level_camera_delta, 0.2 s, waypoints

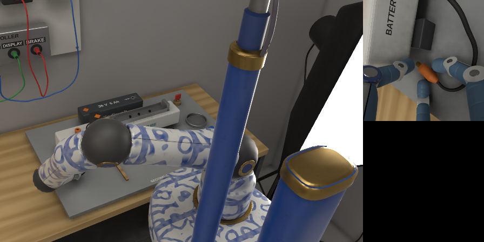R -261 939 935, -4 61 79, 3 80 -61, 27, tips 0 -22 147, 19 10 147, -19 10 147. Base. Camera 1797, 7 61 79, 99 -11 0

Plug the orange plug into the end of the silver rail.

R500500500500498500495t500505500i497499500m503499500 B500500500
